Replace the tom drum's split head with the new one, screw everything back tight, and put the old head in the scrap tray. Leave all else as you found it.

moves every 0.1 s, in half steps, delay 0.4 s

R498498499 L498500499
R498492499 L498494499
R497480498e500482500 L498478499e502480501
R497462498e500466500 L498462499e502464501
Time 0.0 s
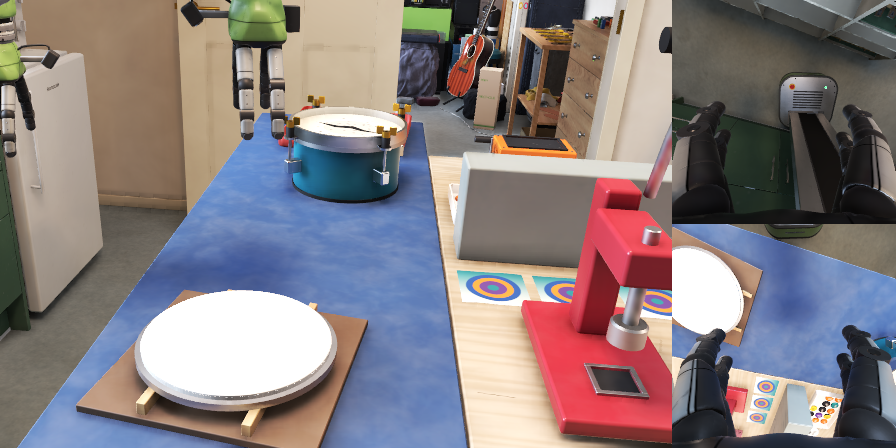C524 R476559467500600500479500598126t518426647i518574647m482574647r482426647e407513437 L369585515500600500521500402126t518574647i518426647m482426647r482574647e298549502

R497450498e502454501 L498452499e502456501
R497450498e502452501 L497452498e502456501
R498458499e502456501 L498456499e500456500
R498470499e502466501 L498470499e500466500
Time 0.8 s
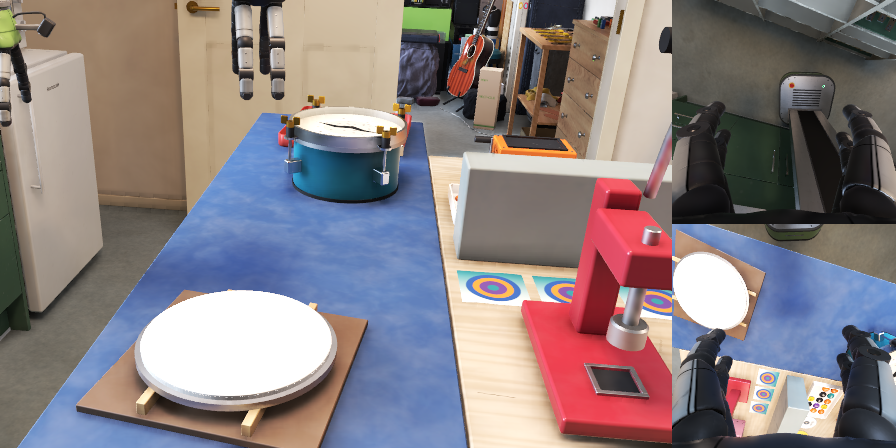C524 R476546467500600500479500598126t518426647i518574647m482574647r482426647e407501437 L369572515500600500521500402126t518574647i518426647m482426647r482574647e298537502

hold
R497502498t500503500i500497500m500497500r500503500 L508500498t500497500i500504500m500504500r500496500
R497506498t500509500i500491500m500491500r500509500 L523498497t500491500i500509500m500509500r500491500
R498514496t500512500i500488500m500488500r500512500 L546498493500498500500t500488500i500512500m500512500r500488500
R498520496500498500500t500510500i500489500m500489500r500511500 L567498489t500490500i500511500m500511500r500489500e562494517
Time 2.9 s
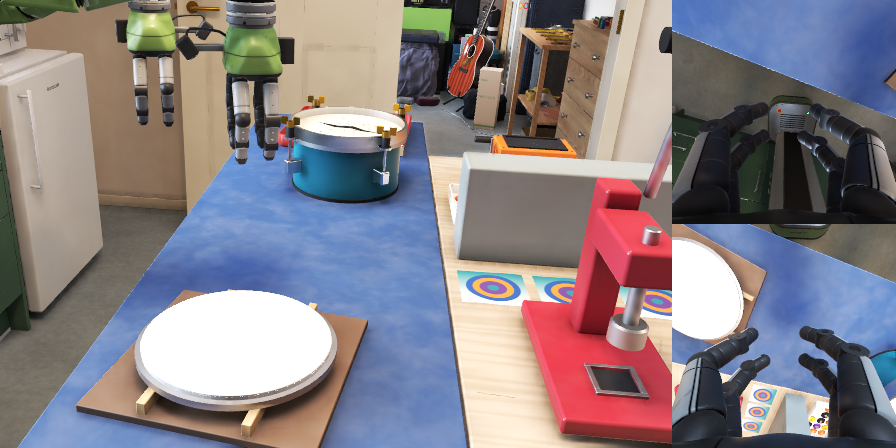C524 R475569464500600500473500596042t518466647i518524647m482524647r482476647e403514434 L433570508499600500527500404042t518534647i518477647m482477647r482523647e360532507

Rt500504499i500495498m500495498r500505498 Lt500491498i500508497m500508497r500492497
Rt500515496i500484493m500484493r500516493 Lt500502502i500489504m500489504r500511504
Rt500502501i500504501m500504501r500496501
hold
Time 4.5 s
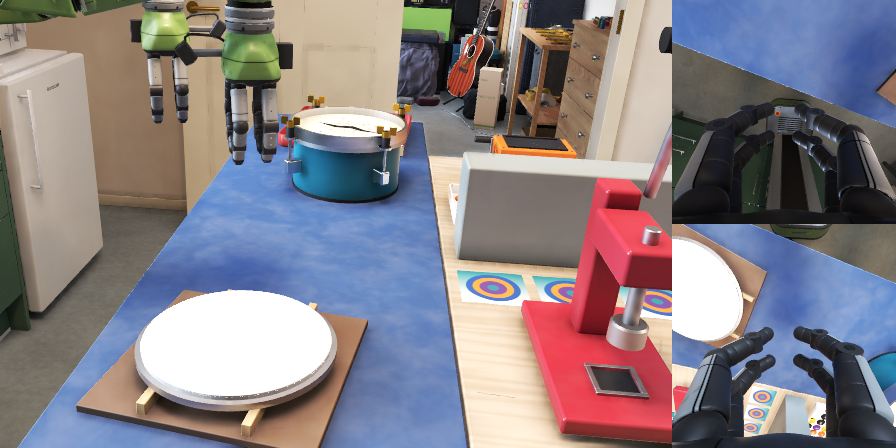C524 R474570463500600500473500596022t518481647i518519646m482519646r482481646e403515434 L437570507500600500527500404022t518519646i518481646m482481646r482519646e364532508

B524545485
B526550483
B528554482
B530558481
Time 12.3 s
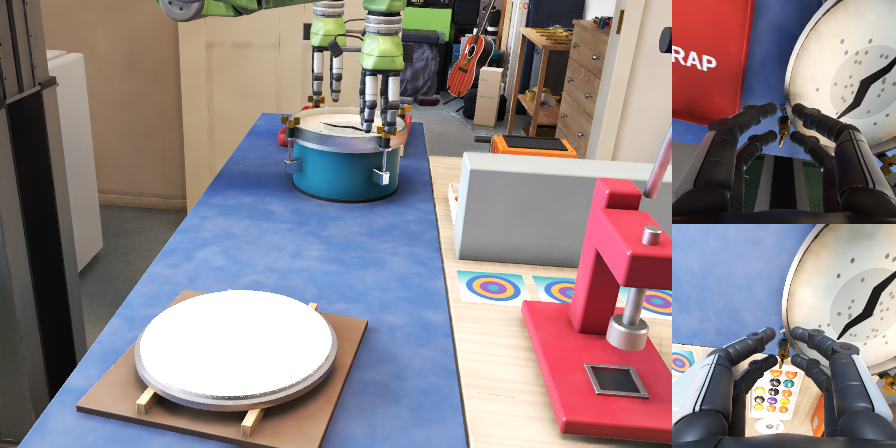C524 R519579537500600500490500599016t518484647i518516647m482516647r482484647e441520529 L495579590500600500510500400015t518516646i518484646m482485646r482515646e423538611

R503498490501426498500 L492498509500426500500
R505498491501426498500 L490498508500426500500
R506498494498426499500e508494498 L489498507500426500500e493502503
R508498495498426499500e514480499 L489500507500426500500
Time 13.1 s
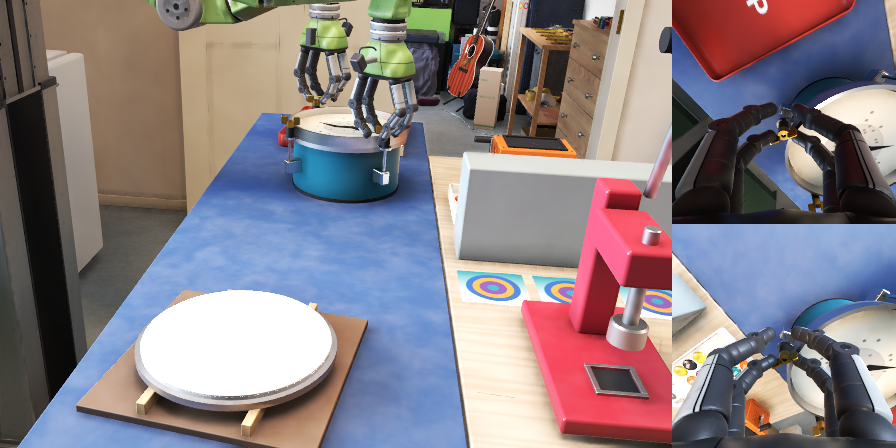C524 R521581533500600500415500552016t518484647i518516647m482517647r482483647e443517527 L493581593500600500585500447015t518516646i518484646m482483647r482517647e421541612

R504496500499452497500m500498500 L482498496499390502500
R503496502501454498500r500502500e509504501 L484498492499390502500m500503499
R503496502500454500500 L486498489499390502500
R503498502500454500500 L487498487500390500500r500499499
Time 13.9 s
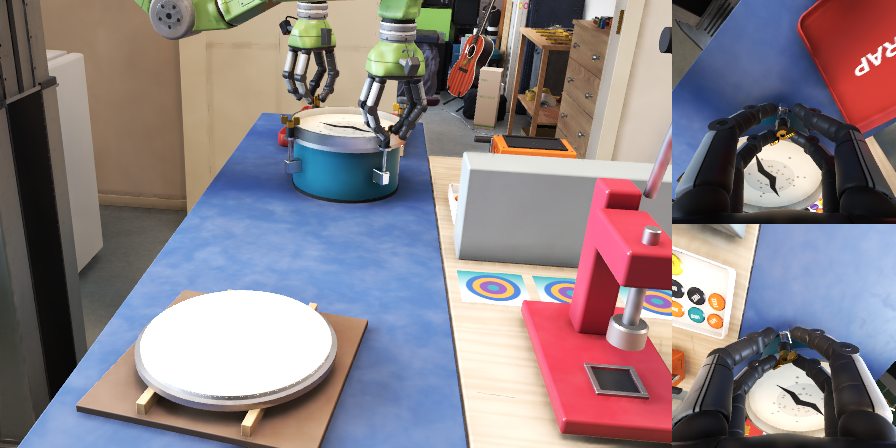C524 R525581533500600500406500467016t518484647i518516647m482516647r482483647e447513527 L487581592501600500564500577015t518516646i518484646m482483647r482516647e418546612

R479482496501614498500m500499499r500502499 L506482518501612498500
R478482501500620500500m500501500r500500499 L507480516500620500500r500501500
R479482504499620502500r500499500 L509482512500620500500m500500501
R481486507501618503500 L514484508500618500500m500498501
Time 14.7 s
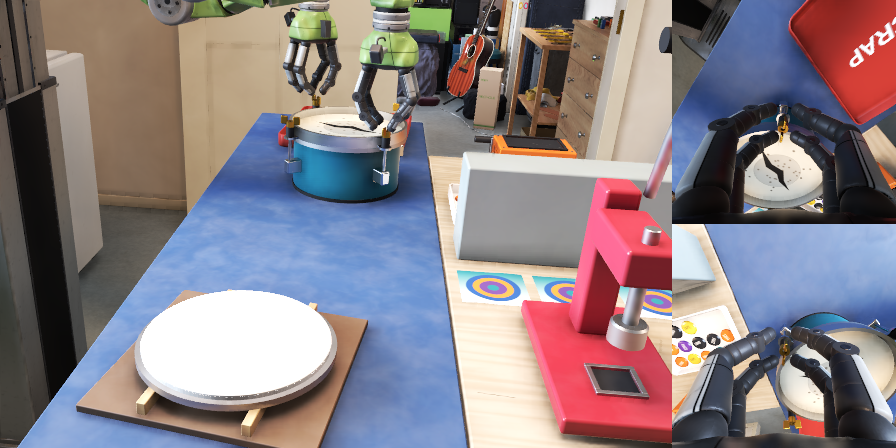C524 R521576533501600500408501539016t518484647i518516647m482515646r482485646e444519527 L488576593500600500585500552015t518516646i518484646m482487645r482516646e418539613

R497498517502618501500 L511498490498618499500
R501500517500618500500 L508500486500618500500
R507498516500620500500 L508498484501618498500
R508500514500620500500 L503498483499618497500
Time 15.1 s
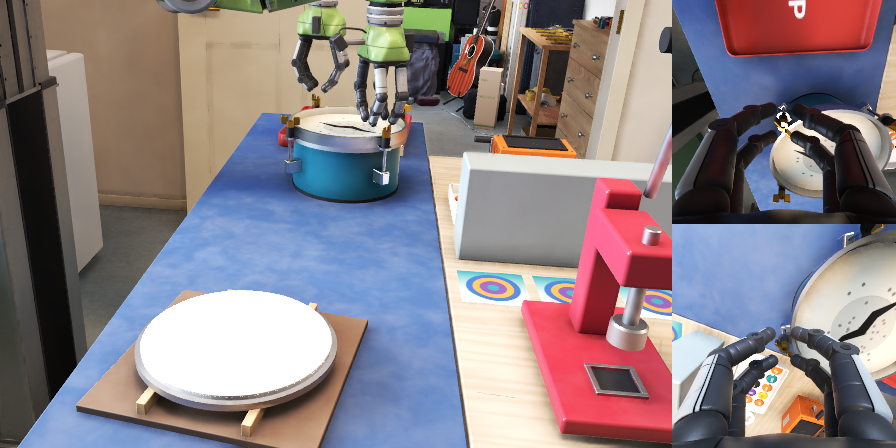C524 R519575536501600500473501596016t518484647i518516647m482515646r482485646e442523528 L492575594500600500594500466015t518516646i518484646m482485646r482516646e420532612

R512500512501620498500 L497500482500620500500
R512504507501610498500 L494506482500612500500
R507520504501568498500 L495520490500568500500
R497532501501518498500 L497532498498516499500
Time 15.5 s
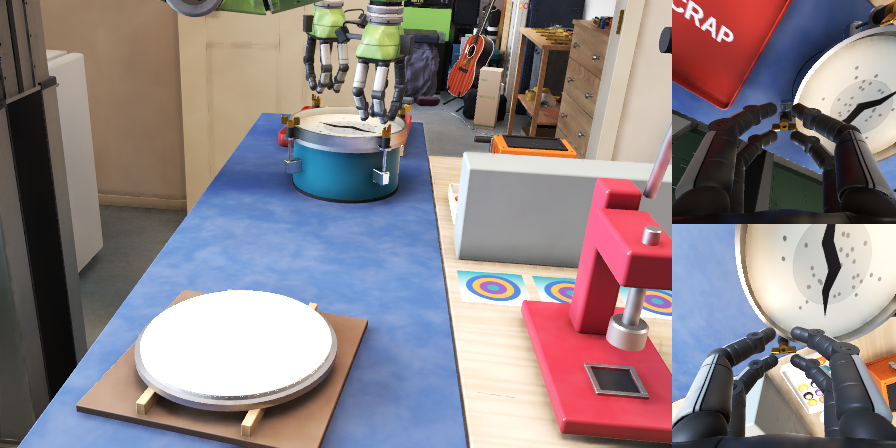C524 R520575540500600500558500582016t518484647i518516647m482515646r482485646e444524530 L495575591500600500533500406015t518516646i518484646m482485646r482516646e422527611

R490522497500456500500 L500524507498454499500
R484506492500406500500 L500508516500406500500
R483498490500384500500 L497498520500384500500
R485498486500380500500 L494498517500380500500
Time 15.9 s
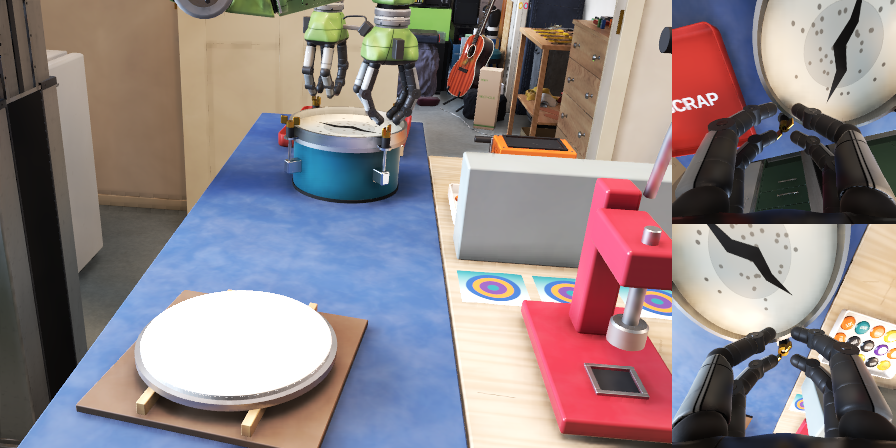C524 R523577542500600500598500521016t518484647i518516647m482515646r482485646e446525531 L495577588500600500460500408015t518516646i518484646m482485646r482516646e421525610

R490498482500380500500 L491498515500380500500r500499500
R493500481500380500500 L489498514500380500500r500498500
R497500482498380499500 L486498512500380500500
R501498482498380499500 L483498508500382500500r500498500
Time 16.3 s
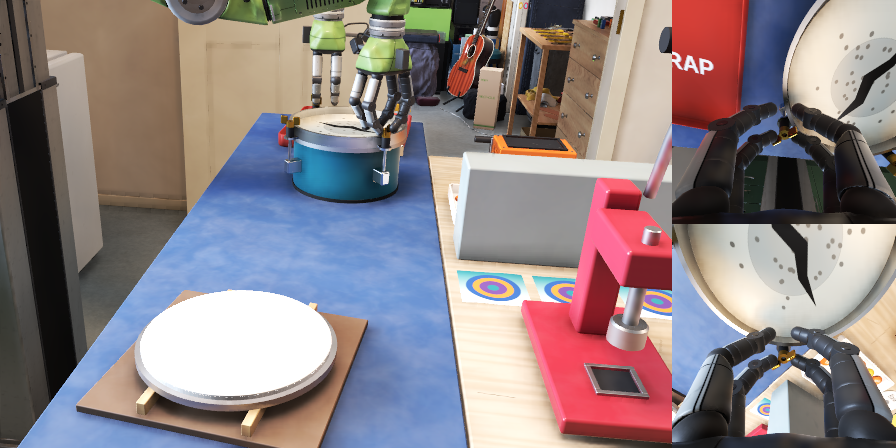C524 R520580541500600500572500570016t518484647i518516647m482515646r482484647e444527530 L495580590500600500516500401015t518516646i518484646m482485646r482517646e421529611

R506498483500380500500 L481500505502382501500
R509498485500380500500 L480500502502380501500
R512498488498380499500 L480500497500380500500m500501500
R514498492498380499500r500501500 L483500494499382502500
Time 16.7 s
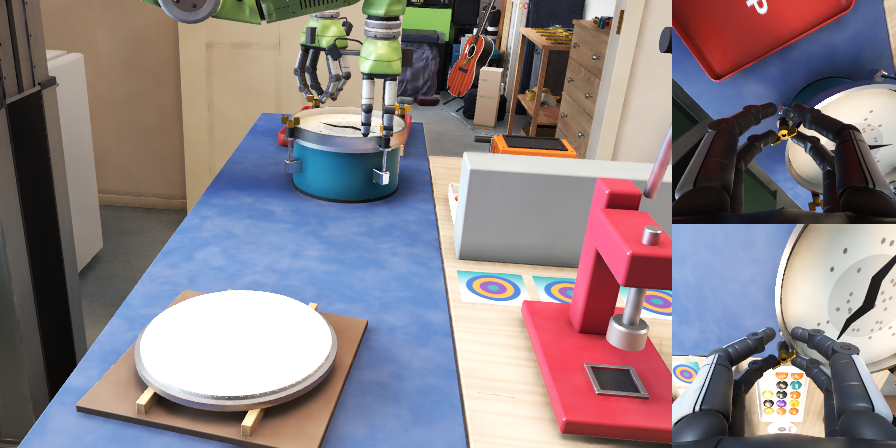C524 R519580537501600500490500600016t518484647i518516647m482515646r482484647e442527529 L493580593501600499587499451015t518516646i518484646m482484647r482516647e419534613

R515496495498380499500 L485498491499380502500
R514498499500382500500 L487500487500380500500
R514498504500382500500m500499500 L490500485500382500500r500499500
R513498506500398500500e517468503 L495498485499398502500m500502500
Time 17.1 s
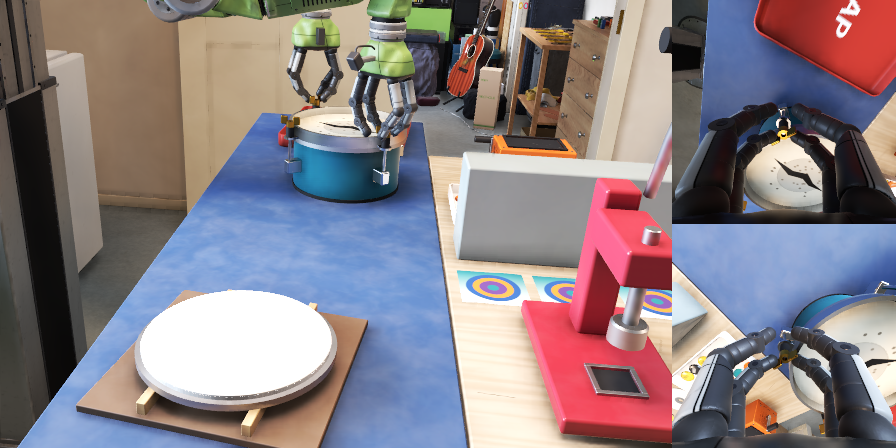C524 R521580533500600500416500555016t518484647i518516647m482516647r482484647e444523527 L489580594501600500593499537015t518516646i518484646m482484647r482516647e416539613

R501492503498478499500 L499494497499478502500
R488486497499568497500 L503488511500568500500m500503499
R479482496501612498500 L504482516500612500500r500501500
R477480500500620500500 L507480516500620500500
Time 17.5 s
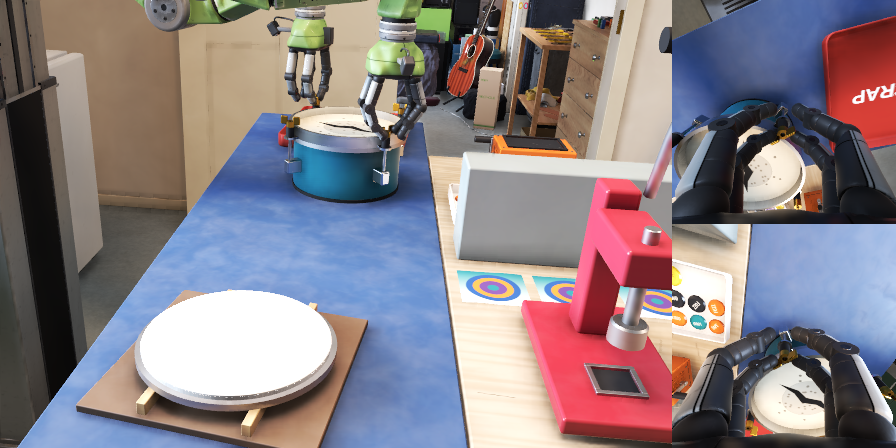C524 R525580533500600500405500469016t518484647i518516647m482516647r482484647e448517527 L486580591501600500530500595015t518516646i518484646m482483647r482515647e416543612

R479482504500618500500r500499500 L509482512500620500500m500499500
R481486507502620501500 L513484510501620498500
R484490511502618501500 L516488505501618498500
R486494515502618501500 L516492500500618500500
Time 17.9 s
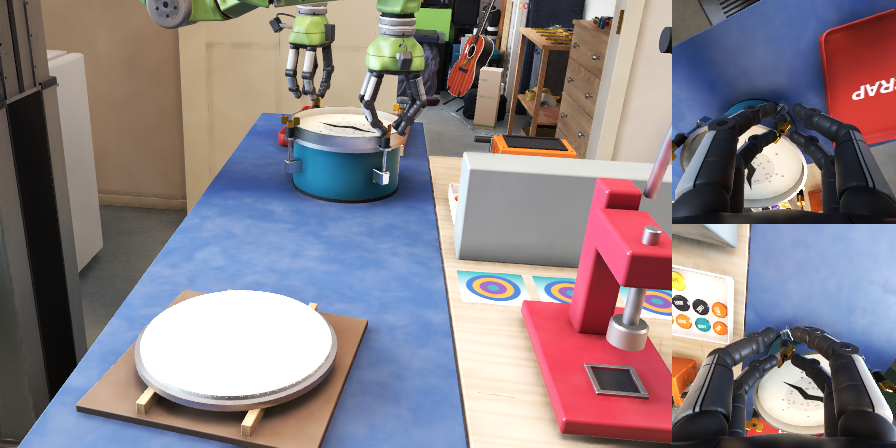C524 R524578533501600500400501496016t518484647i518516647m482516647r482485647e446518527 L487578592500600500554500584015t518516646i518484646m482485646r482515647e416540612

R490498517501620503500 L515496498500620500500
R494498517499620502500 L515498495501620498500
R499498518500618500500 L512498488501618498500
R501498517501618498500 L508498486498618499500
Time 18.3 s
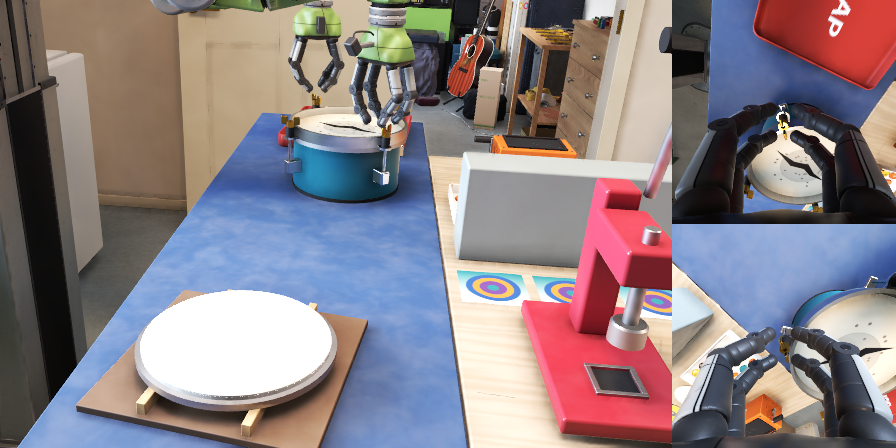C524 R520575534501600500434501575016t518484647i518516647m482516647r482484647e443522527 L490575594500600500599500510015t518516646i518484646m482485646r482516647e418534613

R505496515500618500500 L507498485498618499500
R508498514502620501500 L503498483501618498500
R512502512501620498500 L500500481501620498500
R512506507501610498500 L496506484500612500500e500474496
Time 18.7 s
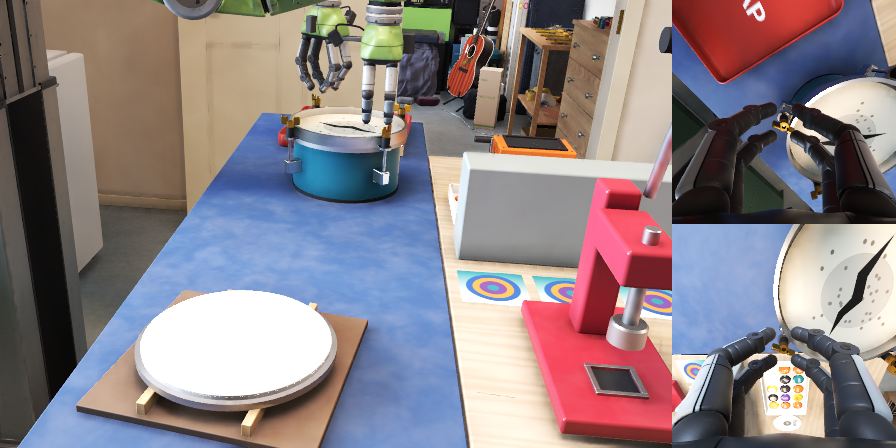C524 R519575538500600500517500599016t518484647i518516647m482516647r482484647e443526529 L494575593500600500570500429015t518516646i518484646m482484646r482516647e421528612

R507520504501570498500 L495520490500570500500e498486499
R500530500500526500500e504504500 L495532497498524499500
R496524500e500500500 L496524500
Re500496500
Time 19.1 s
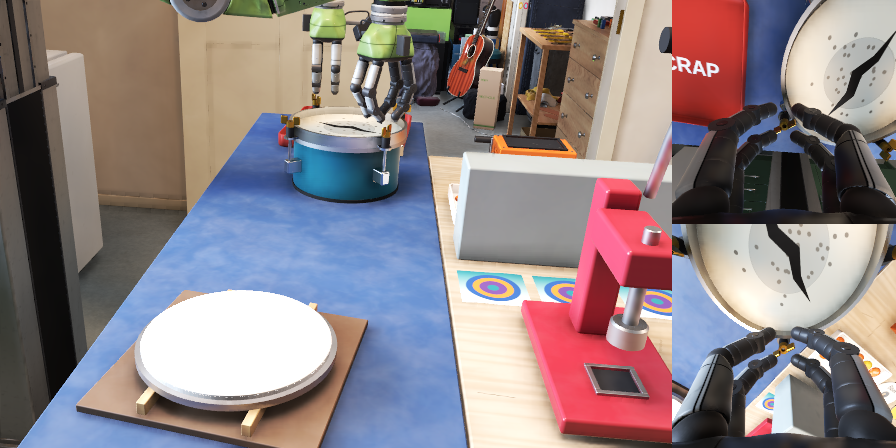C524 R521575541500600500587500549016t518484647i518516647m482516647r482484647e446526531 L495575589500600500489500401015t518516646i518484646m482484646r482516647e421524611

hold
L497500501
R496498500501492498500 L497500501500492500500
R490498497501450498500 L500500507502450501500
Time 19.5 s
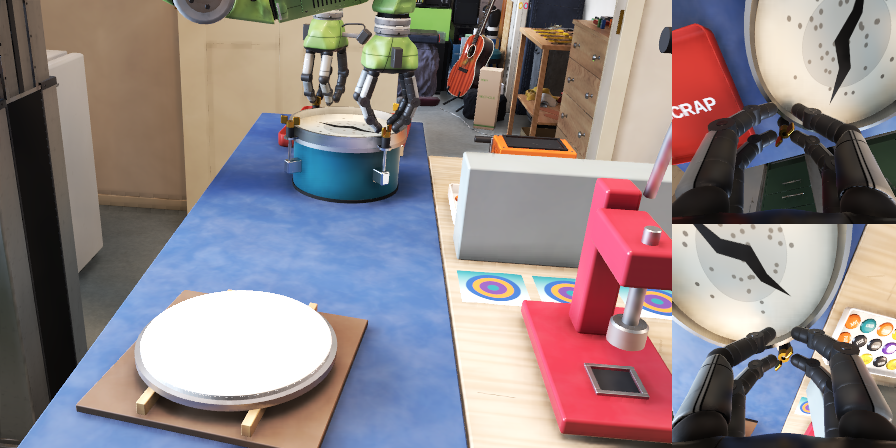C524 R523580542500600500598500519016t518484647i518516647m482516647r482484647e446527531 L495580588500600500459500409015t518516646i518484646m482484646r482516647e421523611

R484498492500406500500 L501498514502406501500
R483498490500384500500 L499498518500384500500
R485498486498380499500r500501500 L494498517500380500500
R489498484498380499500 L491498515500382500500
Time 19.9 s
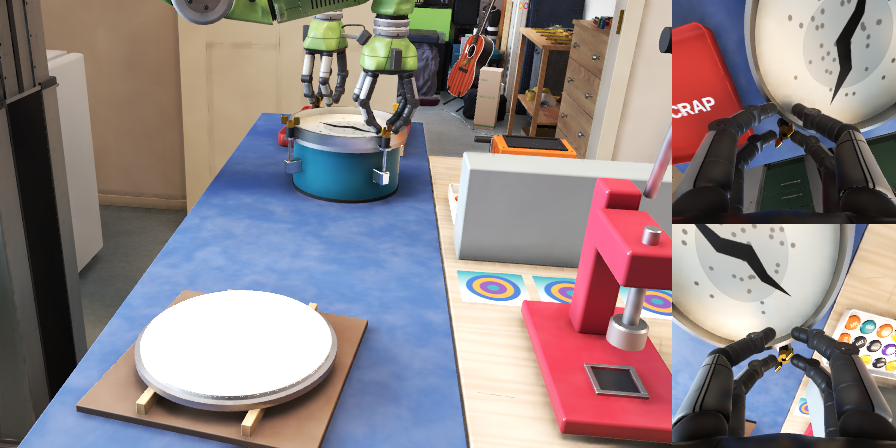C524 R522580542500600500598500521016t518484647i518516647m482516647r482484647e446527531 L495580588500600500461500408015t518516646i518484646m482484646r482516647e420523611

R493498481498382499500 L489498514501382498500
R497498482500382500500 L486500512501380498500r500499499
R501498482499380502500r500502499 L483500508500380500500m500501500
R506498483497380501500 L481498505500382500500
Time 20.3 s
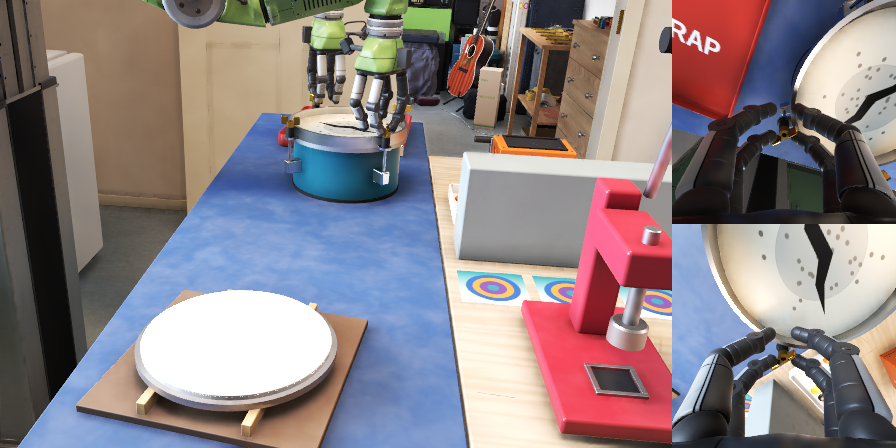C524 R519580540501600500554499584016t518484647i518516647m482516647r482483647e443529530 L495580591500600500538500407015t518516646i518484646m482484647r482516647e421527612

R509498485498380499500 L481498500500382500500r500499500
R512498488499380497500 L482500496499382502500m500502500
R514496492499380497500 L481500493499380502500
R514498497498382499500 L483498490502380501500m500503499r500499500
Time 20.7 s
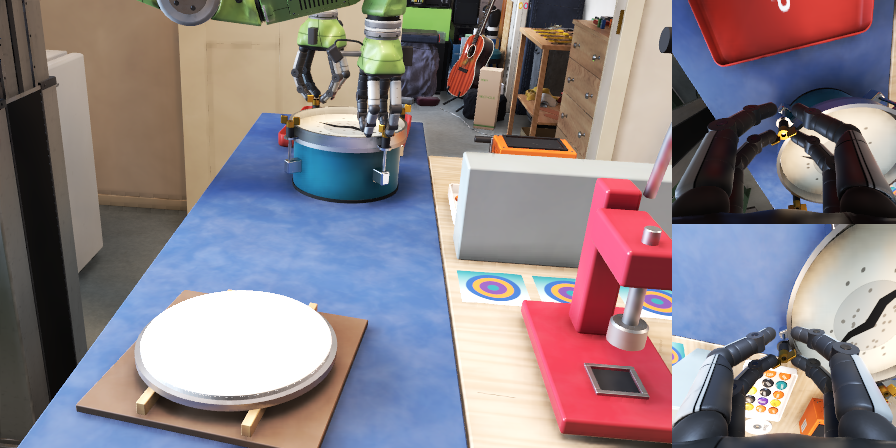C524 R519580536500600501468500595016t518484647i518516647m482516647r482484647e442527528 L492580594501600500596499471015t518516646i518484646m482483647r482516646e418532613

R514498499498382499500 L488500486502380501500
R516496505500380500500 L492500483500382500500m500503499
R513496506500396500500e513484501 L494498487498398499500e506506494
R501492503500480500500e509500501 L498492499500480500500e503488499
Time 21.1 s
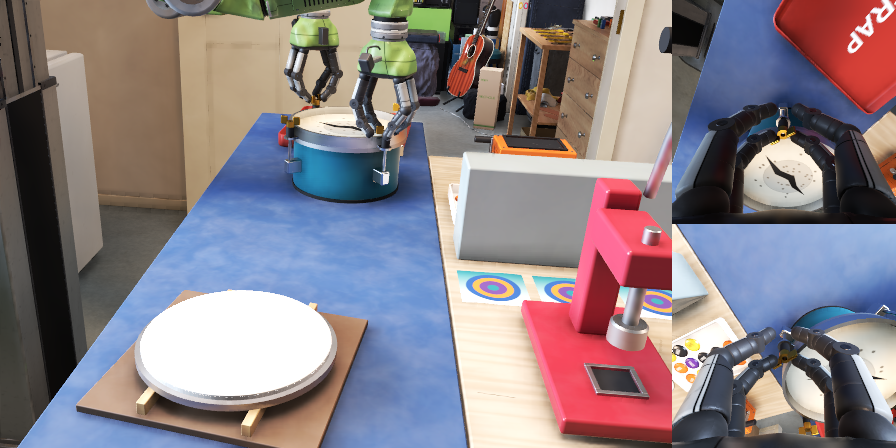C524 R522580533501600500406501534016t518484647i518516647m482516647r482484646e444523527 L488580593500600500583500556015t518516646i518484646m482483647r482516647e416537613

R488486497500570500500 L502488513499568502500
R479482496501612498500r500501500 L505482515499610502500m500503499r500501500
R475482499500618500500r500500501 L507482516500620500500m500502499
R479482504500620500500 L510480511500620500500m500499500
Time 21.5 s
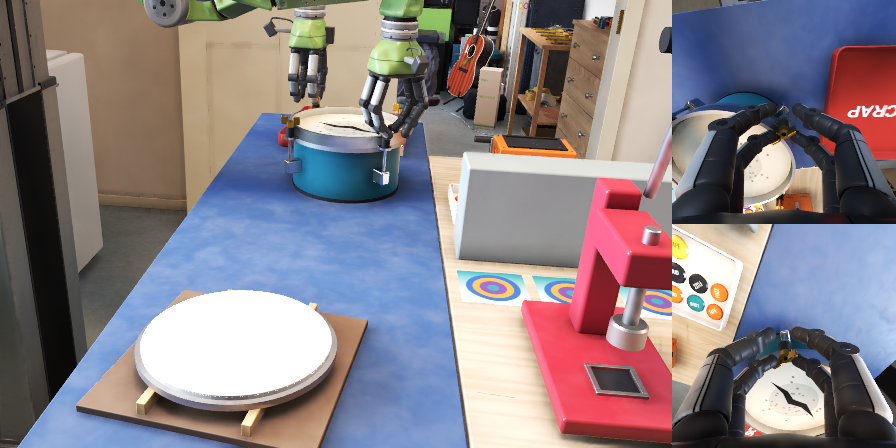C524 R526580533500600500412500452016t518484647i518516647m482516647r482484646e448518527 L486580590500600500512500599015t518516646i518484646m482484647r482516647e415540612

R481486507500620500500r500499500 L514484508500620500500
R484490511502618501500 L516490505500620500500
R486494515502618501500 L517494503500620500500
R491496515501620503500 L515496498500618500500
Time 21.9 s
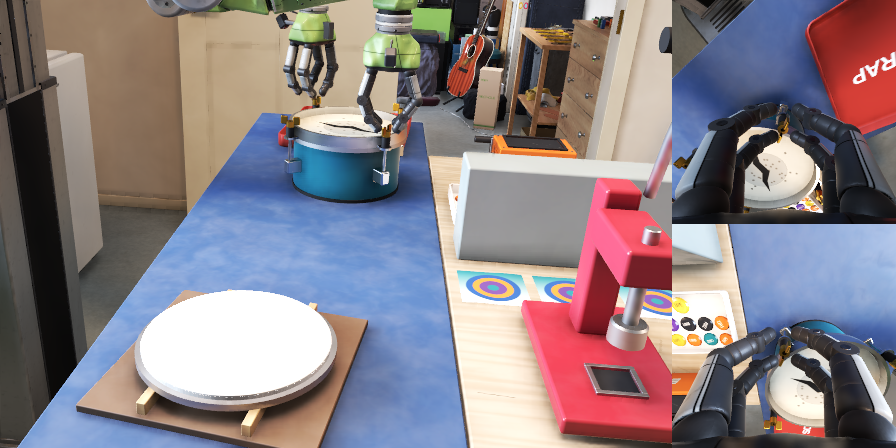C524 R522577533501600501402501517016t518484647i518516647m482516647r482485646e445522527 L488577593500600500571500570015t518516646i518484646m482486646r482516647e416535613

R494496517502620501500 L514496492498618499500
R499498518502618501500 L512498488498620499500
R501498517502618501500 L510498487499620497500r500499500
R504498516500620500500 L507498485498618499500
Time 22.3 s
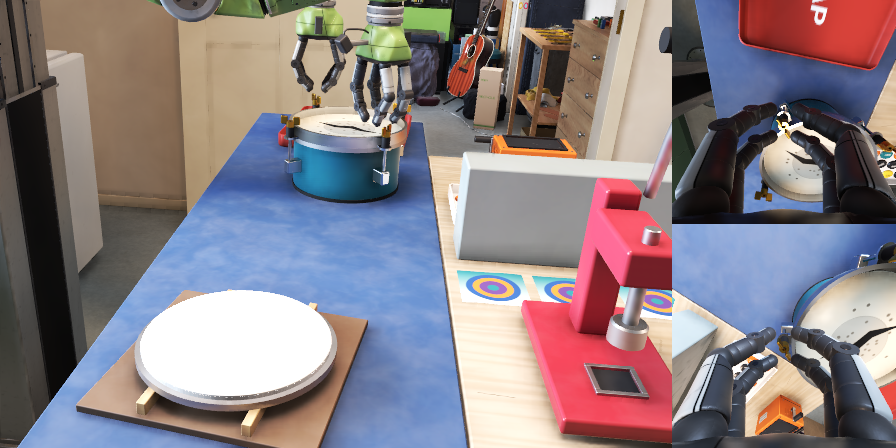C524 R519575535501600500452500588016t518484647i518516647m482516647r482484647e443526528 L491575594499600501599501488015t518516646i518484646m482485646r482516647e418528613

R508498514500620500500 L501498482500618500500
R512502512503618499500 L497502482500618500500
R512506507503610499500 L496506484500612500500e500478496
R505520503500570500500 L496520491498570499500e499490497
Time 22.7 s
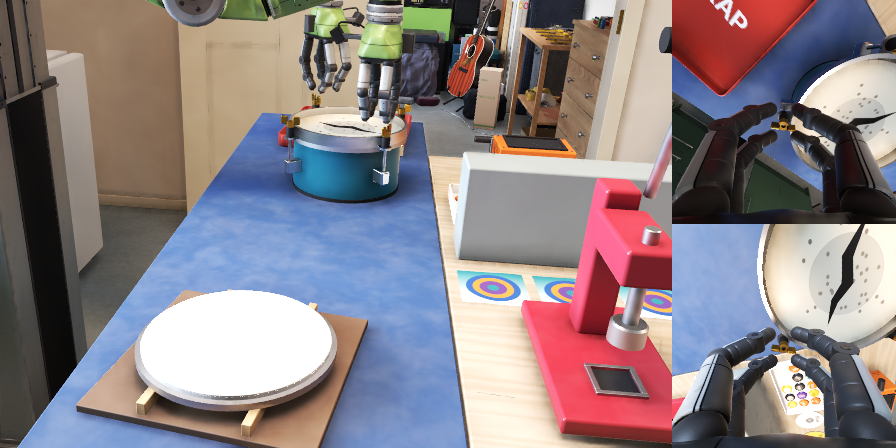C524 R519574539500600500538500593016t518484647i518516647m482516647r482484647e444528530 L495575592500600500553500415015t518516646i518484646m482485646r482516647e421524612

R500530500500518500500 L497532498498516499500
R490522497501454498500 L498524508500454500500
R484506492499406497500 L501506514500406500500
R480500490498384499500 L497498517501384498500
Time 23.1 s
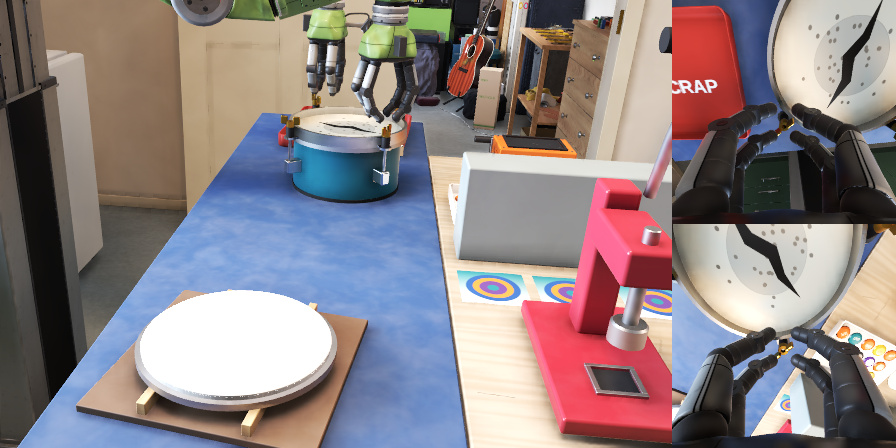C524 R522575542500600500595500531016t518484647i518516647m482516647r482484647e446528531 L495575588500600501469501405015t518516646i518484646m482485646r482515647e421519610

R485498486498380499500r500501500 L493498519501380498500
R490498482500380500500 L490498517500380500500
R493498481499382502500 L487498513500380500500
R497498482497382501500 L485500510500382500500
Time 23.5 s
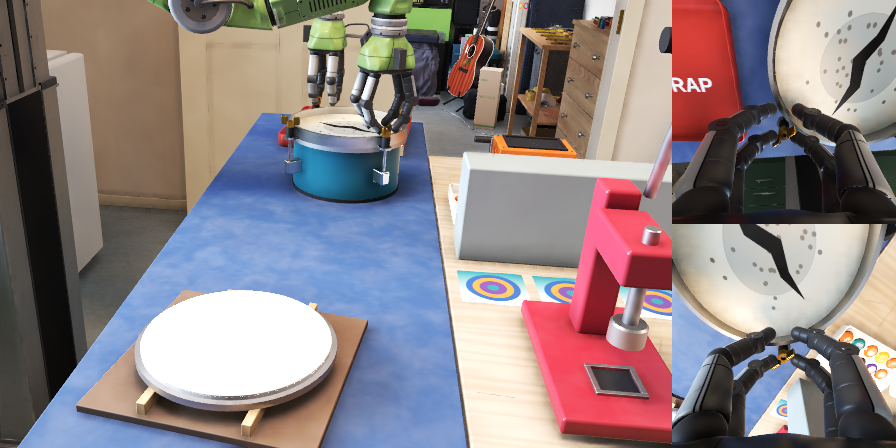C524 R521580541501600500585499553016t518484647i518516647m482516647r482484647e445531531 L495580589499600500494500400015t518516646i518484646m482485646r482516647e421522611

R501498482498380499500r500501500 L483500508500382500500
R506498483500380500500 L481498505500380500500
R509498485500380500500 L481498500502380501500r500499499
R512498488498380499500 L482500496502380501500m500501500
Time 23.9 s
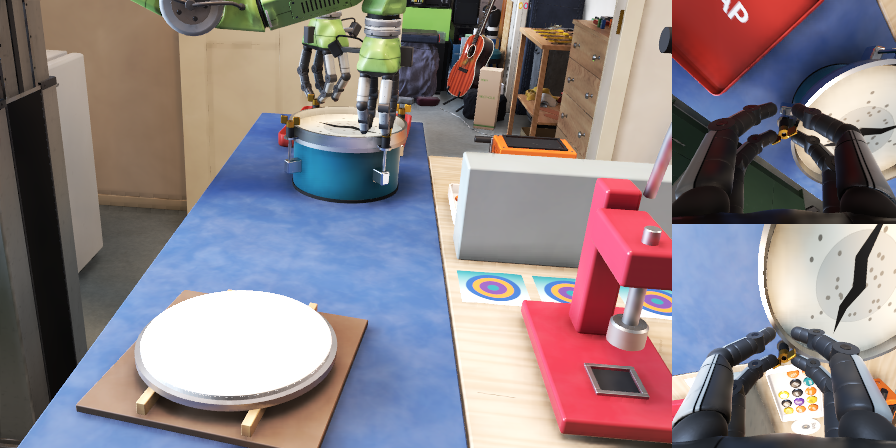C524 R519580538500600500512499599016t518484647i518516647m482516647r482484647e443531529 L494580593500600500574500433015t518516646i518484646m482484647r482516647e419527612

R514498492498380499500 L484500492500382500500e494514499
R516498496498380499500 L483498490500382500500
R516498500501380498500 L487498487500380500500
R514498504501382498500 L492500483500380500500m500502500
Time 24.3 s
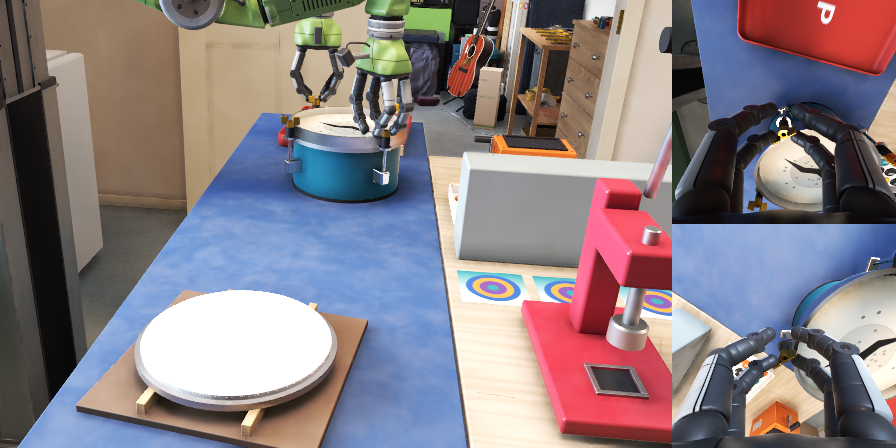C524 R520580534500600500430500572016t518484647i518516647m482516647r482484647e444528527 L490580594500600500599500516015t518516646i518484646m482484647r482516647e416532613

R511496505498398499500 L493498484500398500500
R499492502498480499500 L498494496500480500500
R488486497501570498500r500501499 L503488511499568502500m500502499r500500501
R480482497501612498500 L506482518499610502500
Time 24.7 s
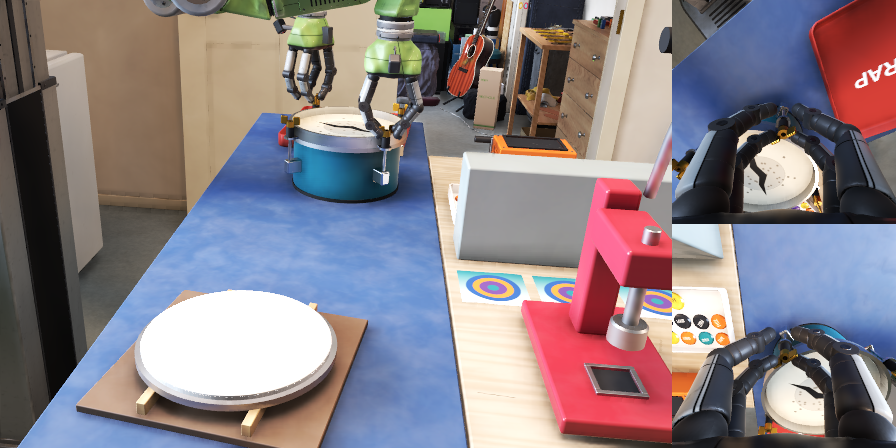C524 R524580533500600500401500490016t518484647i518516647m482516647r482484647e447523527 L487580592500600500550499587015t518516646i518484646m482483647r482516646e415536613

R477482500500618500500 L507480516500620500500
R479482504502618501500r500499501 L510482511500620500500m500499500
R481484507502620501500r500499501 L514486508500620500500
R484490511501620503500 L516488505500620500500
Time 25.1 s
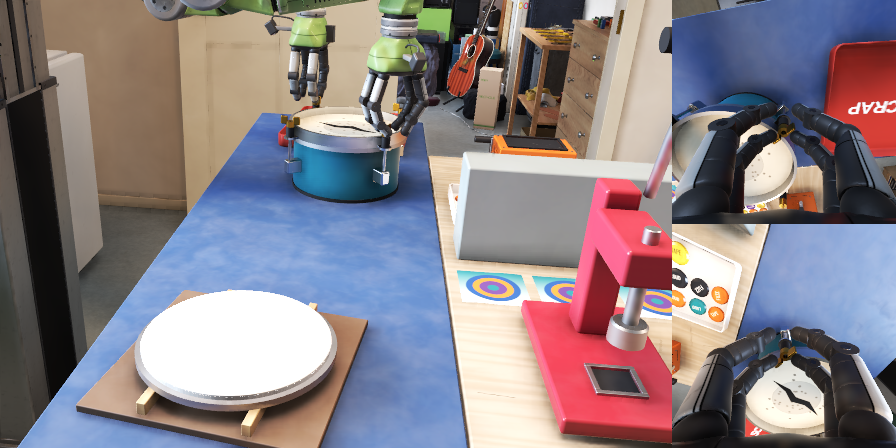C524 R525578533501600500404501473016t518484647i518516647m482516647r482485647e447522527 L487579591500600500534500594015t518516646i518484646m482484647r482516646e415536612

R487494513501618503500 L517492503500620500500
R491496515502618501500 L515496498500620500500
R494498517500620500500 L513498494498618499500
R496498518500620500500 L512496488498618499500
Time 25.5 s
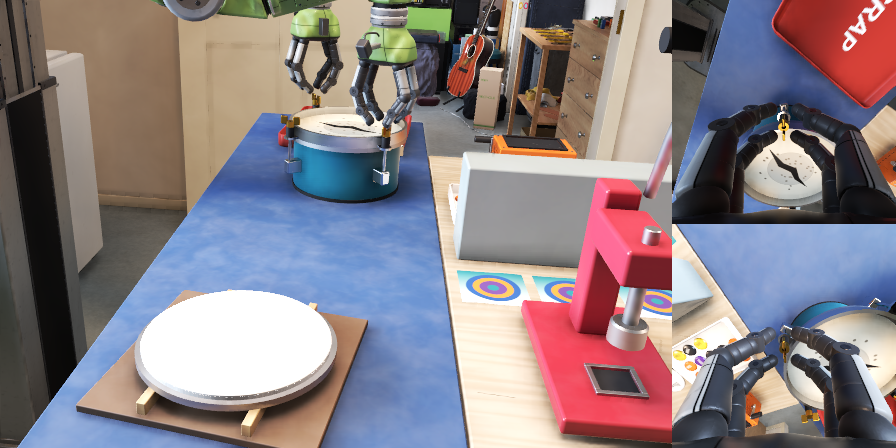C524 R521575534501600500419501558016t518484647i518516647m482516647r482484647e444526527 L489575593500600500595500533015t518516646i518484646m482485646r482516647e417530613

R500498519502620501500 L510498487499620497500
R506498518503620499500 L505498484500620500500
R508498514502618501500 L503498483500618500500
R511500509502618501500e511492502 L500502481498618499500e506500494
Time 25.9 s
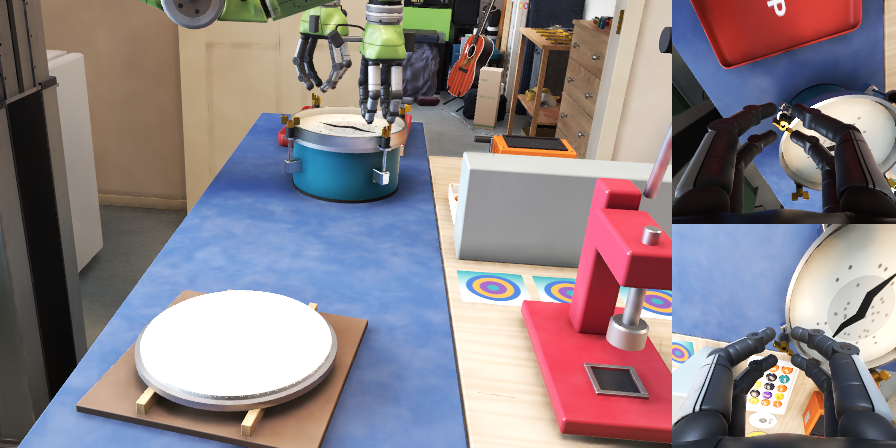C524 R519574537501600500495500600016t518484647i518516647m482516647r482484647e443529529 L493575593499600500585501447015t518516646i518484646m482484646r482516647e420524612

R512506507500612500500e509492501 L496508484498612499500e501506494
R507520504500570500500e507490504 L495520490500570500500
R502530501e500498500 L495530497
R498522499501504498500e497504498 L496524500
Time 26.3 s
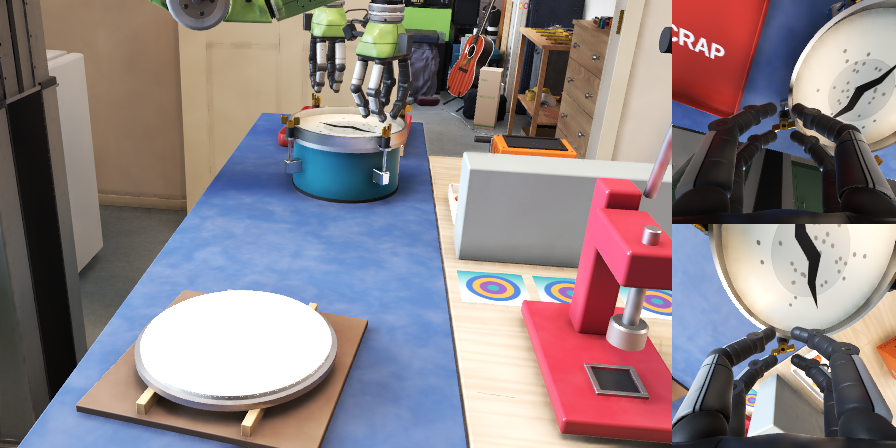C524 R520574541500600500574500567016t518484647i518516647m482516647r482484647e445529531 L495574590499600501512501401015t518516646i518484646m482484646r482516647e421520611

Re498504499
hold
hold
R488500497498450499500 L499498509498452499500
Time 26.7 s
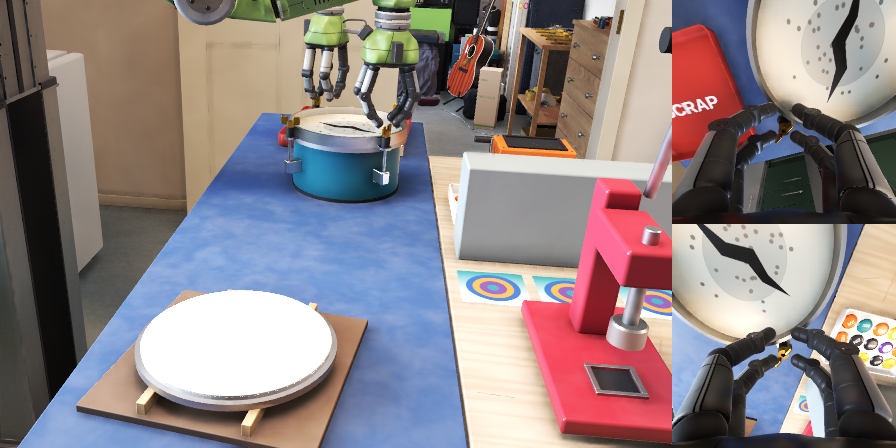C524 R523578542500600500598500520016t518484647i518516647m482516647r482484647e447527531 L495579587500600501459500409015t518516646i518484646m482484646r482516647e421521610

R481500493498400499500 L501498517498402499500
R480500490499382502500 L497500520500382500500
R485500486499382502500 L496498518500382500500r500500499
R489500484500380500500r500501499 L491500518500380500500
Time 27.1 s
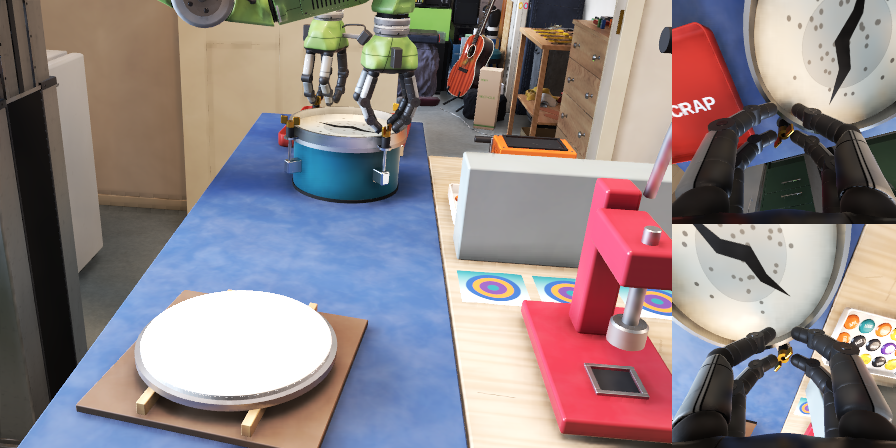C524 R523580542500600500598500519016t518484647i518516647m482516647r482484647e446528531 L495580587500600500459500409015t518516646i518484646m482484646r482516647e421522610

R492498483500380500500 L486500515500380500500r500499499
R497498482498380499500 L484498511502380501500
R501498482498380499500 L483498508502380501500
R503498483497380501500 L482498503500382500500m500501500
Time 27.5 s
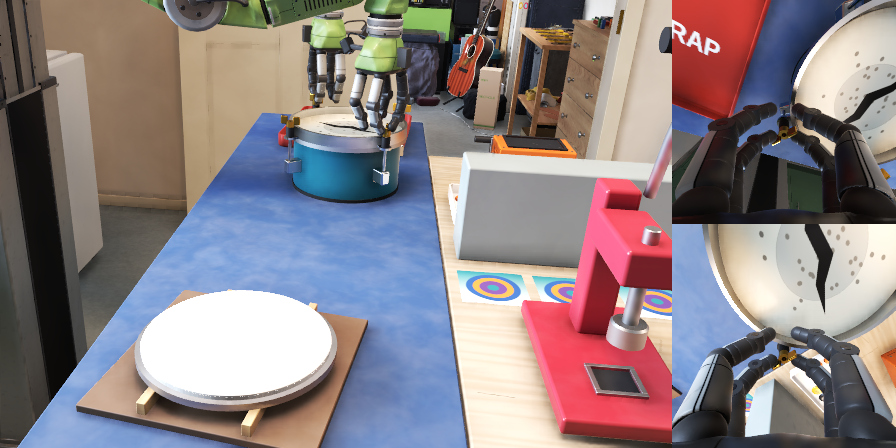C524 R519580540500600500554500584016t518484647i518516647m482516647r482484647e443530530 L495580591500600499537499407015t518516646i518484646m482484646r482516647e420526612

R507498485499380502500 L481500500500382500500r500498500
R512498488500380500500 L480500497500380500500
R514498492500380500500r500502500e514468497 L481498493500380500500m500502500
R515498495498382499500e516466500 L484498488499382502500
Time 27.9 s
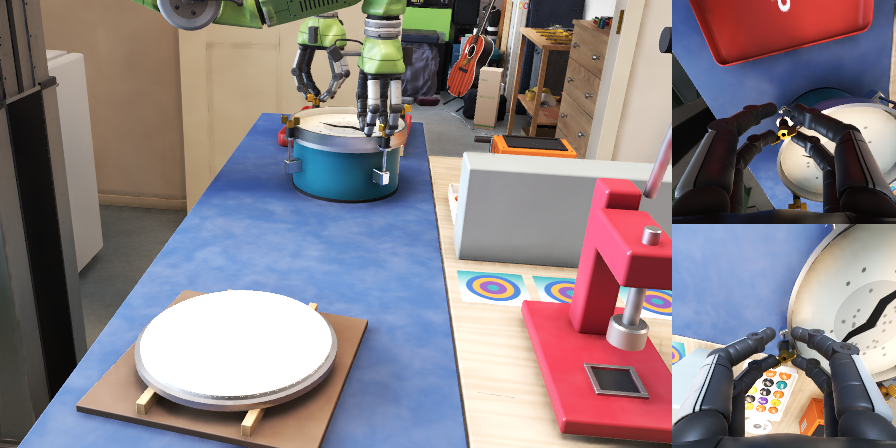C524 R519580536501600500468500595016t518484647i518516647m482516647r482484647e442529528 L492580594500600500596500471015t518516646i518484646m482483647r482517647e418531613

R514498499498380499500 L488500486499382502500
R514498504500380500500 L490500485500380500500m500503499
R512496507500396500500 L494498487500396500500
R501492503501480498500r500502499 L498494499500480500500
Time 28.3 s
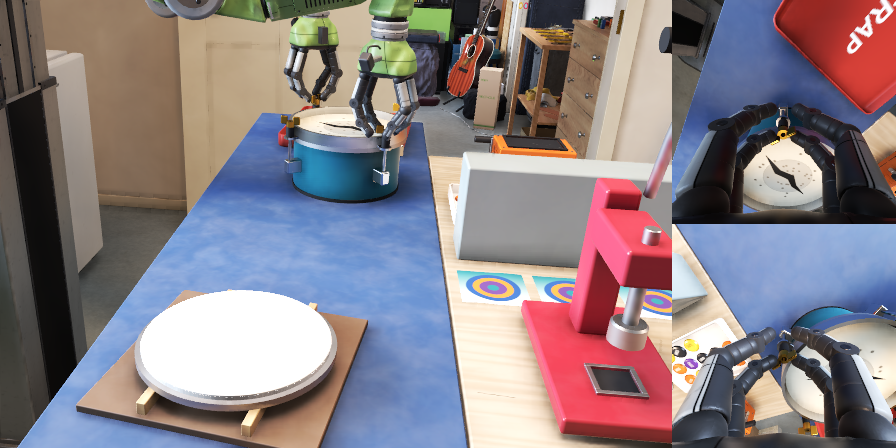C524 R522580533500600500406500534016t518484647i518516647m482516647r482484647e445524527 L488580593501600500582499557015t518516646i518484646m482483647r482516647e415536613

R487486499501570498500 L503488511500570500500m500503499
R479482496500612500500 L504482516500612500500r500500499
R477480500500618500500r500499500 L507480516500618500500r500501500
R479482504500618500500 L511482513500618500500m500499500
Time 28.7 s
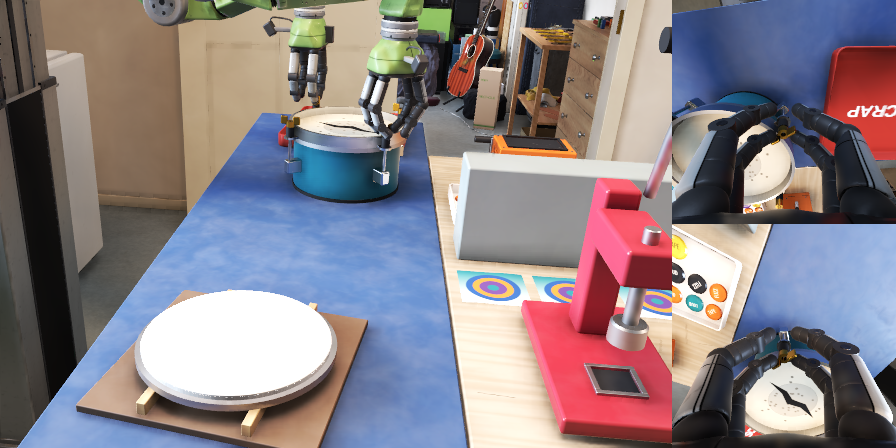C524 R525580533500600500412500452016t518484647i518516647m482516647r482484647e448518527 L486580590501600500512500599015t518516646i518484646m482483647r482515647e415540612

R481486507500620500500 L514484508500620500500
R486490512500620500500 L517488503500620500500
R489494514502618501500 L518492501501618498500
R491496515502620501500 L515496498501620498500
